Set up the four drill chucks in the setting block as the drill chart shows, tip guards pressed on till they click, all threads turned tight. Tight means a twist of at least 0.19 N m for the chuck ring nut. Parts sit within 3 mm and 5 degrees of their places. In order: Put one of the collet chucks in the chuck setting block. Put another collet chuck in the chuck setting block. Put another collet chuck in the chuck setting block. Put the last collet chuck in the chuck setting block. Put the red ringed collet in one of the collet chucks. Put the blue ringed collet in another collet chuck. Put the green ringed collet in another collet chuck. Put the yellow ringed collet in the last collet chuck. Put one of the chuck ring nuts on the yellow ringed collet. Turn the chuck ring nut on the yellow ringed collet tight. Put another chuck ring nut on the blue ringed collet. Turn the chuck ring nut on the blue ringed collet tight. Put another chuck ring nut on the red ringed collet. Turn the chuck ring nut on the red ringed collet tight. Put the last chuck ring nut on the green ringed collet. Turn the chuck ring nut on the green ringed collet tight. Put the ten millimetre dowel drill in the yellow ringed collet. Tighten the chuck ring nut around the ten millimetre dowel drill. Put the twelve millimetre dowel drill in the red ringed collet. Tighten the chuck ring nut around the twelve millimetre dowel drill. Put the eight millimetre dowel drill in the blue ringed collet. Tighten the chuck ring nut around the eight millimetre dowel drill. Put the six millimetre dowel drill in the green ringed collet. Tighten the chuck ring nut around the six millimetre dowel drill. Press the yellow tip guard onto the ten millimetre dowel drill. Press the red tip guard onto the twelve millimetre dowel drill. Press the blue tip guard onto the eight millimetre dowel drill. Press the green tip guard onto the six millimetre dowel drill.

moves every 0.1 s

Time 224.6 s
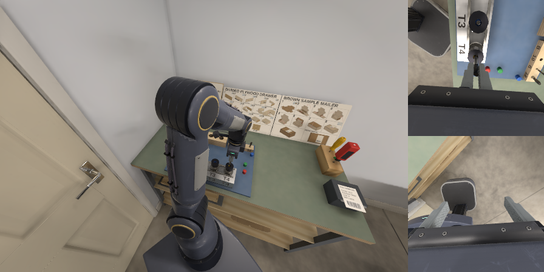C545 R630602233500600500559500420110e574537179 L538640346500600500532500595009e496533300 E554545

L500501499
L500503499
L499504499
L499505499
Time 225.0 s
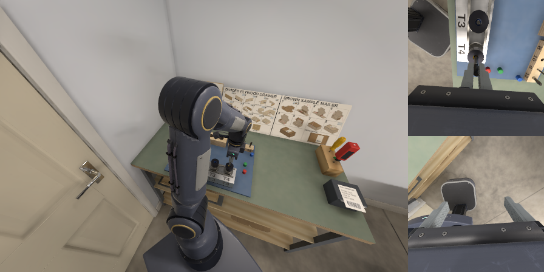C545 R630602233500600500559500420110e573537179 L538641346500600500532500595009e498534300 E554545

L499506499
L499506500
L499505500
L499503499
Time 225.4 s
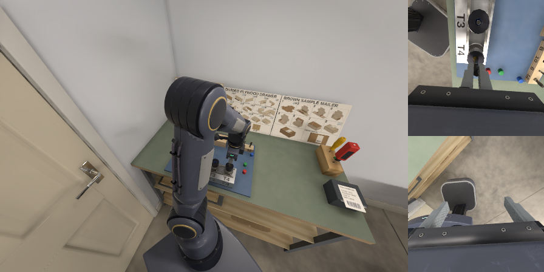C545 R630602233500600500559500420110e573537179 L538644346500600500532500595009e500534301 E554545

hold
hold
hold
L499506500
L499512500
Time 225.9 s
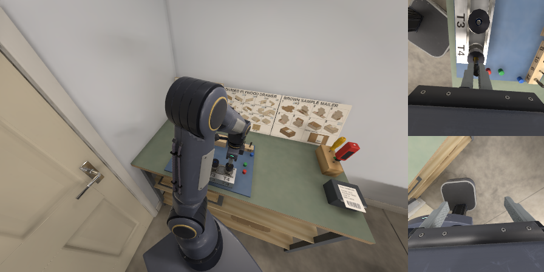C545 R630602233500600500559500420110e574537179 L538644346500600500532500595009e501534301 E554545

L499515500
L500514499
L499511499
L499508499501500500540
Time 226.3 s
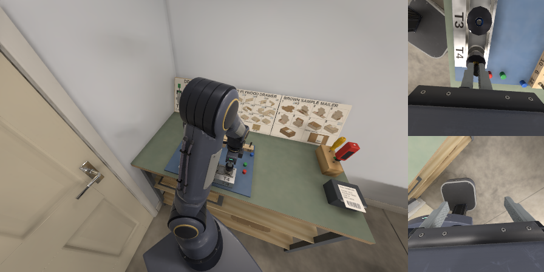C545 R630602233500600500559500420110e573537179 L538651346500600500532500595009e506535303 E554545

L499503500501500500540
L499501500500500500540
L499500500500500500533
hold
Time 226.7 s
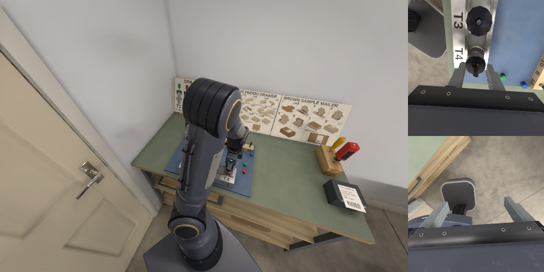C545 R630602233500600500559500420110e573537179 L538652346500600500532500595047e507536303 E554545

hold
L499501499
L499508500
L499515500500500500460
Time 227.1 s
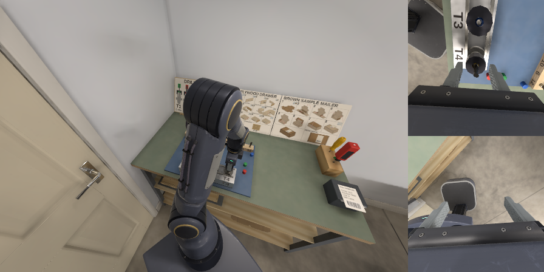C545 R630602233500600500559500420110e574537179 L538653347500600500532500595052e508536303 E554545

L499515500500500500460
L499510499500500499460
L499504499
L499500501500500500460
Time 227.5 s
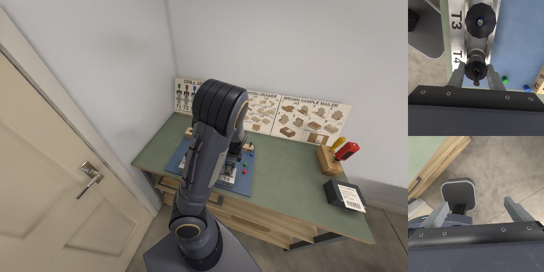C545 R630602233500600500559500420110e573537179 L537658346500600500532500595041e512537306 E554545

L499501501500500500500
hold
hold
hold
hold
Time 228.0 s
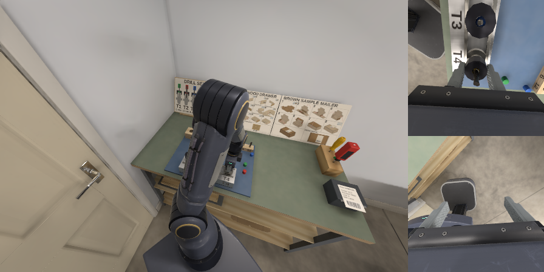C545 R630602233500600500559500420110e574537179 L538658346500600500532500595041e512537306 E554545

L499500500500523500500
L499501500500546500500
L499501501500558500500
L499501501500557500500
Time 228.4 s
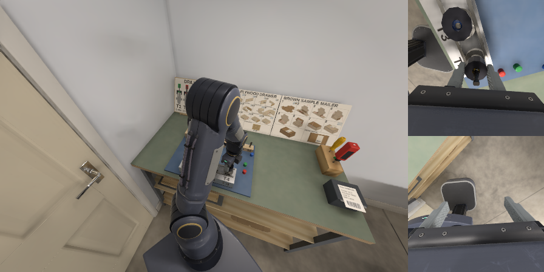C545 R630602233500600500559500420110e574537179 L538658346500600500575500566041e507537309 E554545

L499501501500558500500
L499501501500558500500
L499501501500559500500
L499501501500559500500
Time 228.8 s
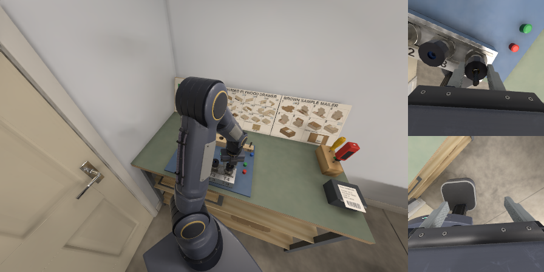C545 R630602233500600500559500420110e574537179 L538658346500600500600500500041e502538313 E554545

L499501501500559500500
L499501501500558500500
L499501501500551500500
L500501501500543500500
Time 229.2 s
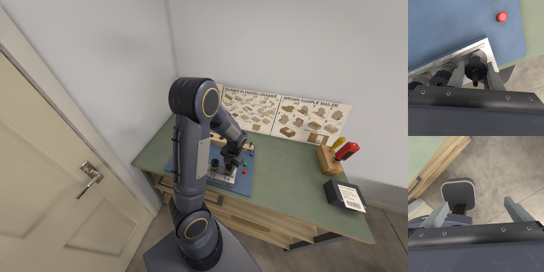C545 R630602233500600500559500420110e574537179 L538658346500600500563500422042e498539316 E554545

L500500500501532500500
L499500500501524500500
L498500500500513500500
L498500500500505500500
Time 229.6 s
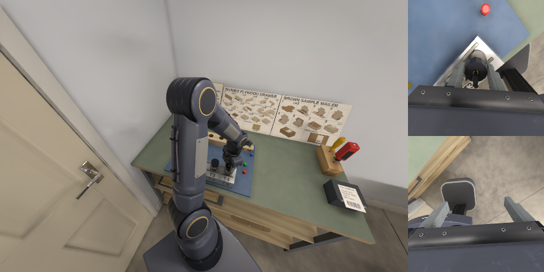C545 R630602233500600500559500420110e574537179 L538658346500600500534500406043e497539317 E554545

hold
hold
L498500500500501500510
L498500500500501500509
hold
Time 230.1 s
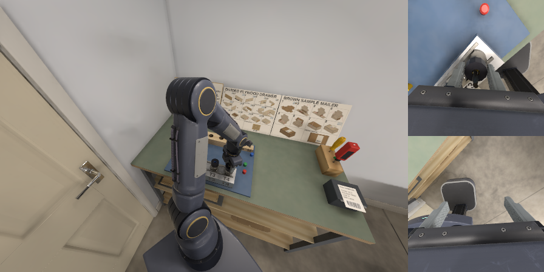C545 R630602233500600500559500420110e573537179 L538658346501600500533500405042e496539317 E554545

hold
hold
hold
L500491499
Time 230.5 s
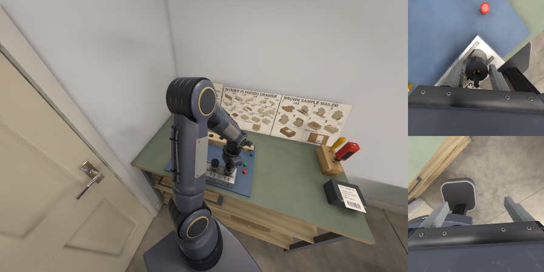C545 R630602233500600500559500420110e573537179 L537658346500600500532500405051e496539317 E554545

L500477499
L500461500
L500450501
L508454510500499500500
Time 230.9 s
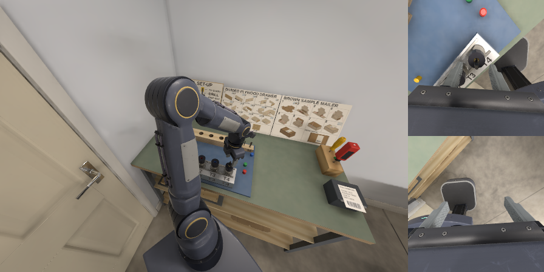C545 R630602233500600500559500420110e574537179 L538641347501600500532500405051e487537311 E554545

L520471523500498501500
L530492535500497501475
L534508539500496500500
L535515542500496500500
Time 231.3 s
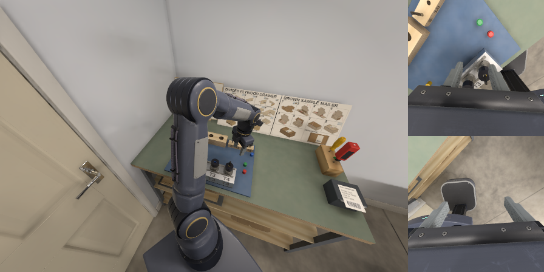C545 R630602233500600500559500420110e573537179 L550639361500600500537500407043e497539316 E554545

L535518542500497500500
L535518542501497499500e545526526
L535518541501496499500
L535518541501496499500
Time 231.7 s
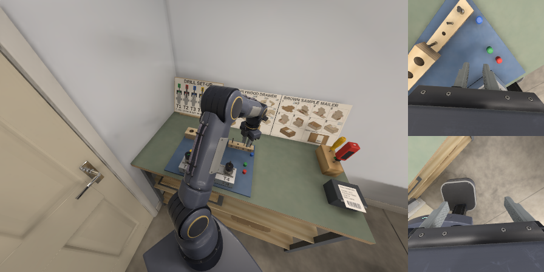C545 R629602233500600500559500420110e573536178 L565646379500600500541500409026e515549327 E554545

L535519542501496499500
L533518540501497500500
L531518537500497500500
L524518529
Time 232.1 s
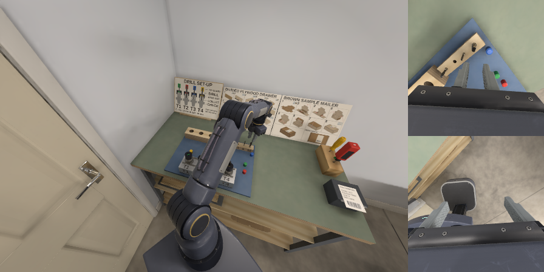C545 R629602233500600500559500420110e573536178 L577653393499600499545500411026e529567337 E554545

L514519516501499499500
L505515505
L500509501
L499503500
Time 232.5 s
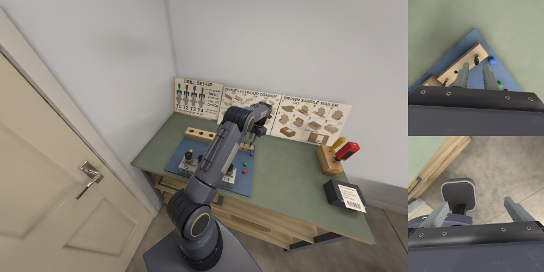C545 R629602233500600500559500420110e573536178 L581659398500600500545500411026e533574341 E554545

hold
hold
hold
L499507499
L500516498
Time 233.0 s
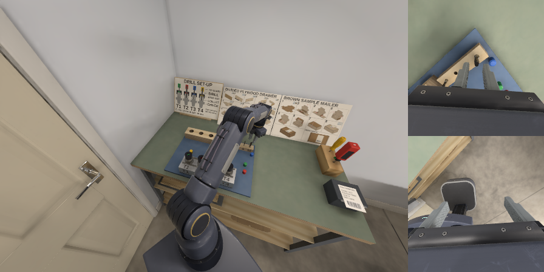C545 R629602233500600500559500420110e573536178 L581662397500600500545500411026e533575341 E554545

L500523498
L500523499500500500474
L499518499
L499511499
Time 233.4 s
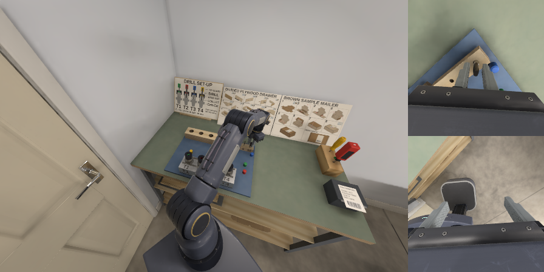C545 R629602233500600500559500420110e573536178 L581670397500600500545500411017e535579342 E554545

hold
L499501499
hold
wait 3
L499486500
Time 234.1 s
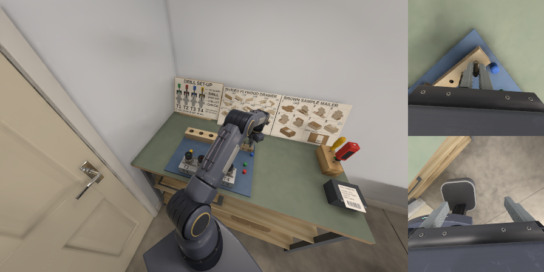C545 R629602233500600500559500420110e573536178 L581671397500600500545500411011e535579343 E554545

L499470499500499500500
L496454498500496500500
L490449494500492500500
L478452489500481500500
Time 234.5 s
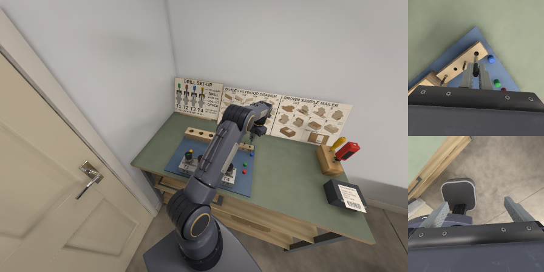C545 R629602233500600500559500420110e573536178 L580658397500600500549500413011e531571339 E554545

L466462483500470500500
L456474479500461500500
L452484477500457500500
L450488475499454500500
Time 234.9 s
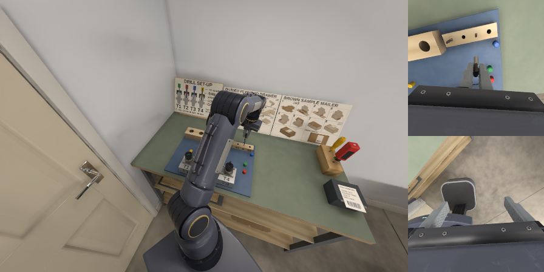C545 R629602233500600500559500420110e573537178 L566644390500600501582500443011e520554330 E554545

L448489475499453500500
L448489475500453500500
L450490476500454500500
L450489476499454500500
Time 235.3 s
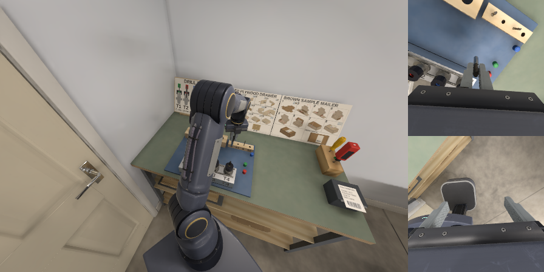C545 R629602233500600500559500420110e573537178 L542639379501600501599499515011e507542319 E554545

L450489476499454500500
L450489476500455501500
L449490475500454501500
L449490475499455500500
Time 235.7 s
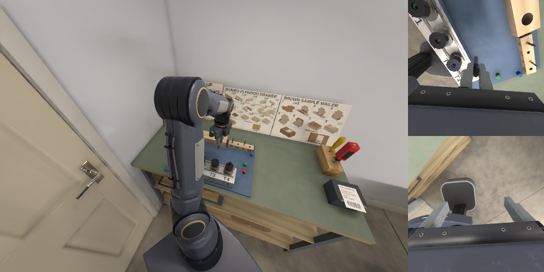C545 R630602233500600500559500420110e574537179 L522635369500600501568499573011e490536309 E554545

L449491476499454500500
L453498478500458500500
L461506481500464501500
L477512489500479501500
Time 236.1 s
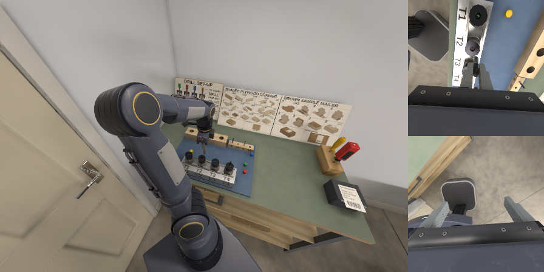C545 R630602233500600500559500420110e574537179 L503634360501600500516500599011e467537301 E554545

L490515496500491501500
L498512499
L500506500
hold
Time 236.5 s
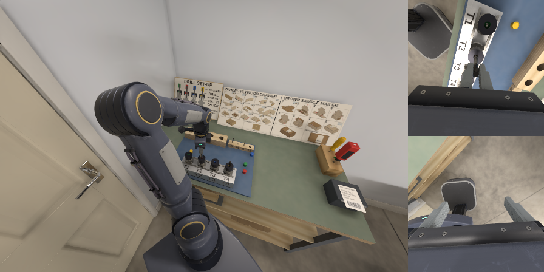C545 R630602233500600500559500420110e574537179 L500639359500600500508500600011e469537301 E554545

L499500499
hold
hold
L500500499500499500500
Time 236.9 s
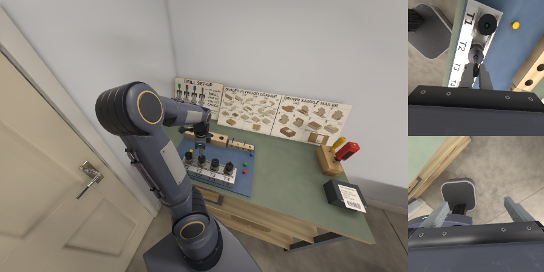C545 R630602233500600500559500420110e574537179 L500640359500600500508500600011e469537302 E554545

L500502499
L500504499500499500500
L500505499
L500505500
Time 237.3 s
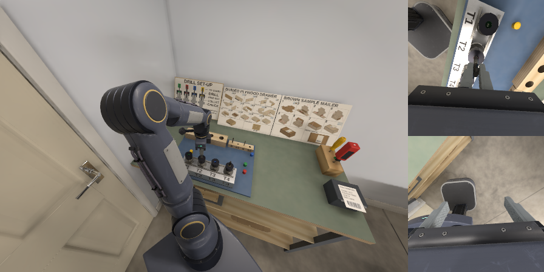C545 R630602233500600500559500420110e574537179 L501641358500600500507500600011e471536302 E554545

L499505500
L499505499
hold
L499501499
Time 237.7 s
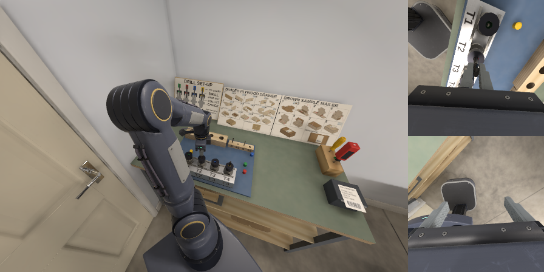C545 R630602233500600500559500420110e574537179 L501643359500600500507500600011e474536303 E554545

hold
hold
hold
L500506499
L500512499
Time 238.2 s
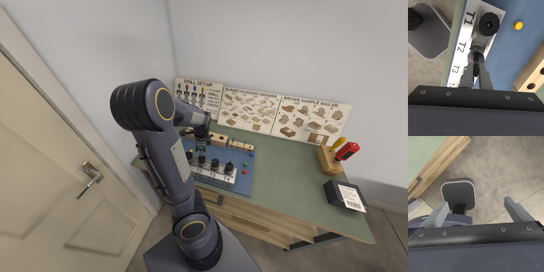C545 R630602233500600500559500420110e574537179 L501645359500600500507500600011e475536304 E554545

L500515499
L499514500
L499511500e518499506
L499507499500500500540
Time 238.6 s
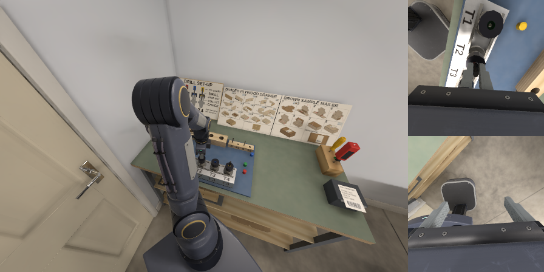C545 R630602233500600500559500420110e574537179 L501651359500600500507500600011e483536307 E554545

hold
L499501499
hold
hold
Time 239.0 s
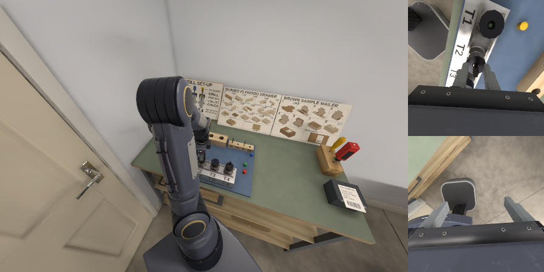C545 R630602233500600500559500420110e574537179 L501652359500600500507500600036e485536307 E554545

hold
hold
hold
L499500499
L500508499
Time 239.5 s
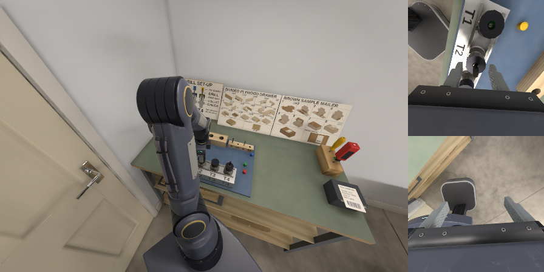C545 R630602233500600500559500420110e574537179 L501652359500600500507500600051e485536307 E554545

L500516499500500499460
L499516500500500500460
L499510500501500500460
L499504499
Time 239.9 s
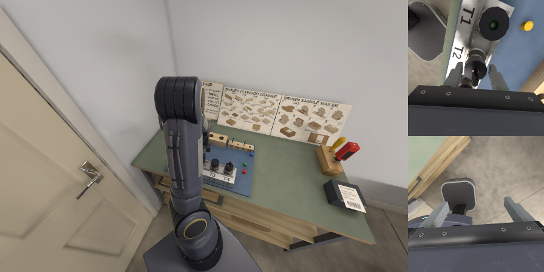C545 R630602233500600500559500420110e574537178 L501658359500600500507500600051e491537311 E554545

hold
L499500500500500500460
hold
hold
hold
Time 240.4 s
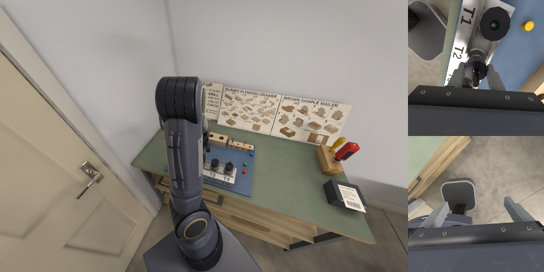C545 R630602233500600500559500420110e574537179 L501658359500600500507500600041e492537312 E554545

hold
hold
L499500499500523500500
L499500499500546500500
L499500500500556500500
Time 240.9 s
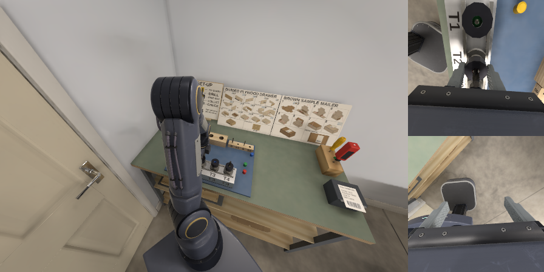C545 R630602233500600500559500420110e574537179 L501658359500600500547500588041e490537312 E554545

L499500500500558500500
L499500500500558500500
L499500500500558500500
L499500500500557500500
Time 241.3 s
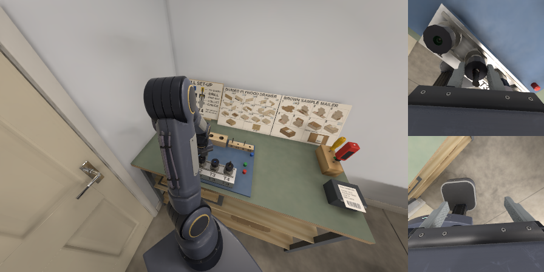C545 R630602233500600500559500420110e574537179 L501658359500600500597500525041e486538312 E554545

L499500500500557500500
L500500500500558500500
L500500500500557500500
L500500500500550500500
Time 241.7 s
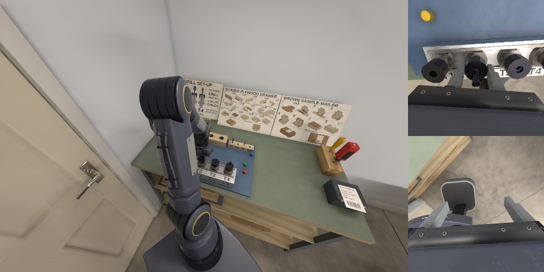C545 R630602233500600500559500420110e574537179 L501658359500600500585500447041e484538313 E554545

L500500500500542500500
L500500500500532500500
L500500500500521500500
L500500500500510500500
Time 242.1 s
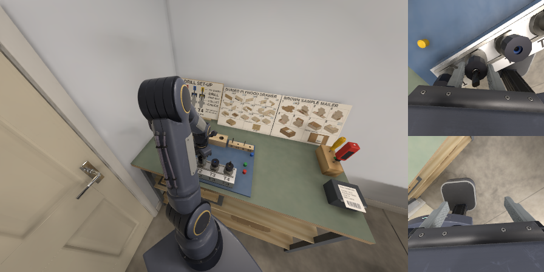C545 R630602233500600500559500420110e574537179 L501658359500600500557500418041e483538313 E554545

hold
hold
L500500500501518500500
L500500500501536500500
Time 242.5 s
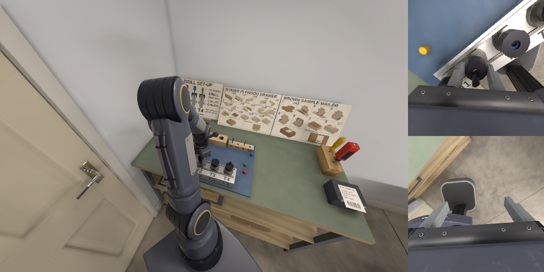C545 R630602233500600500559500420110e574537179 L501658359500600500541500409041e483538313 E554545

L500500500500543500500
L500500500500544500500
L500500500500544500500
L500500499500545500500
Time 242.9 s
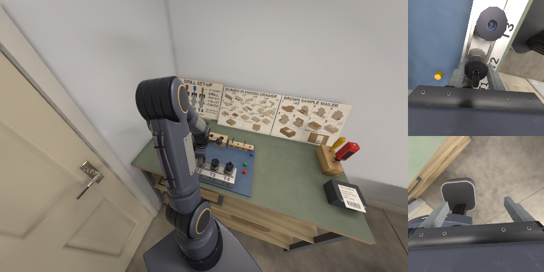C545 R630602233500600500559500420110e574537179 L501658359500600500480500402041e482538313 E554545

L500500499501543500500
L500500499501540500500
L500500499500532500500
L500500499500525500500
